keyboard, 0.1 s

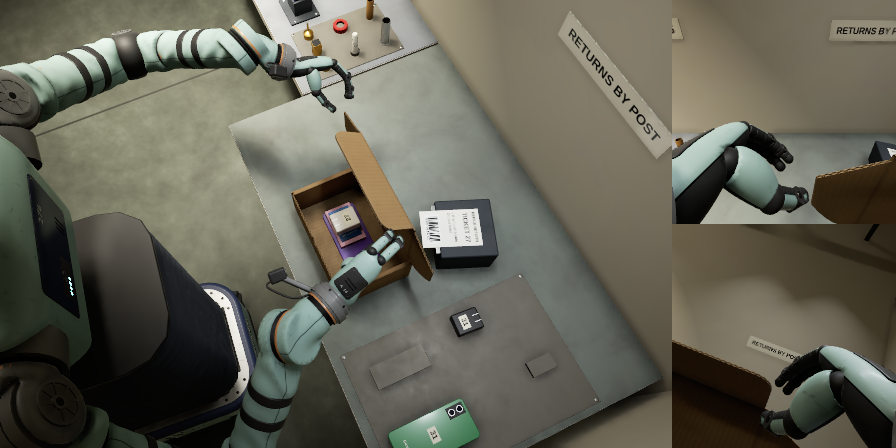R 46 766 284, 43 57 70, 68 -72 17, 30, tips 12 18 104, 18 61 105, 4 61 105. L -18 829 596, 49 71 -51, -72 0 -70, 30, tips 12 -18 105, 18 -60 105, 4 -61 105. Base. Camera 1019, -3 92 38, 100 3 0

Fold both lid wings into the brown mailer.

R> d9 f1 s10 j4
